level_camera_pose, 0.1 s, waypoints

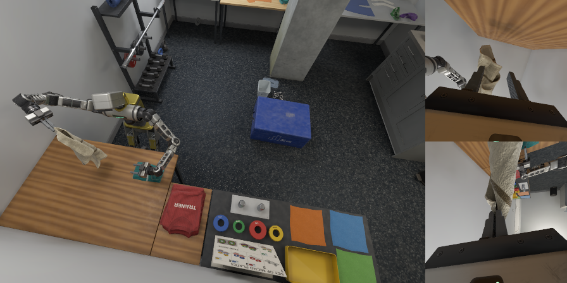R -888 905 573, 66 52 -54, 49 25 83, 3. L -574 1345 500, -96 21 17, -18 0 -98, 50. Base. Camera 2361, 2 87 49, 100 -2 0
R278726393566552446549525583003 L356836375404521517482500402050 B500500500

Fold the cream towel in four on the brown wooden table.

R278726393566552446549525583000 L357836375404521517483499402050
